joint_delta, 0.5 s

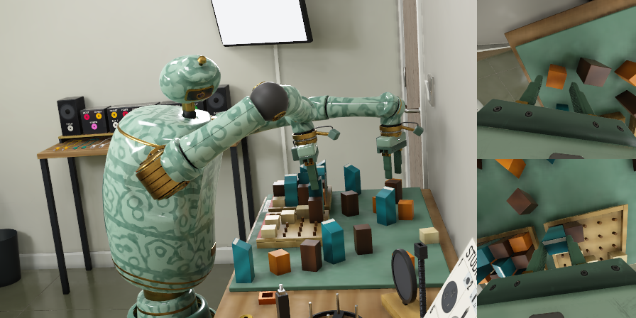R joints 137 -4 -108 93 -90 85 64, 459 82 130, 13 0 -99, 1 -100 1, 37. L joints 113 30 -101 48 134 -108 22, 686 319 86, 0 0 -100, -49 -87 0, 54. Torso joints 186. Base. Camera 608 -1713 638, -19 95 -23, 98 17 -10

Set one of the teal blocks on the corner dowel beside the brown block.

R477494486506484477522463 L499498500496500500498500 B500500500
